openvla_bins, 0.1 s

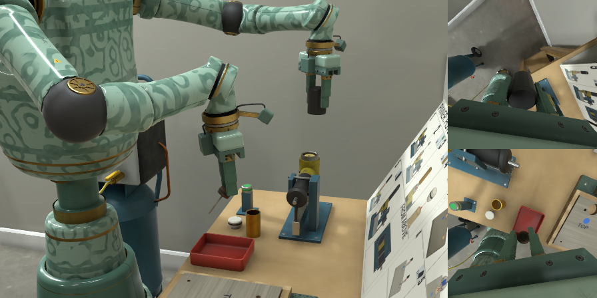R 11 72 1026, 12 93 34, 26 30 -92, 24. L 240 -123 1348, 2 95 31, 47 27 -84, 46. Base. Camera 1337, -3 -95 -31

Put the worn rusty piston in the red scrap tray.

124 138 127 126 128 133 0 128 128 128 128 128 128 84 128 128 128
